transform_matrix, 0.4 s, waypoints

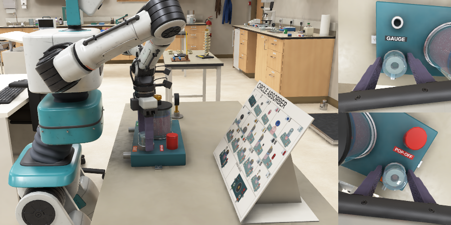R 279 -68 64, 0 0 -100, 21 -98 0, 66. L 304 191 66, 0 0 -100, 12 -99 0, 66. Base. Camera 214 -1178 506, 12 95 -29, 99 -13 -1
right matrix: 0.977 0.213 -0.001 0.279 0.213 -0.977 -0.002 -0.068 -0.001 0.002 -1.000 0.064; gripper: 0.066
left matrix: 0.993 0.122 0.000 0.304 0.122 -0.992 -0.004 0.191 0.000 0.004 -1.000 0.066; gripper: 0.066
base: 0.000 0.000 0.000

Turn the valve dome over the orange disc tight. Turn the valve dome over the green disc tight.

right matrix: 0.421 0.907 0.000 0.279 0.907 -0.421 -0.002 -0.068 -0.002 0.001 -1.000 0.065
left matrix: 0.504 0.863 -0.005 0.303 0.863 -0.504 -0.004 0.190 -0.006 -0.002 -1.000 0.065
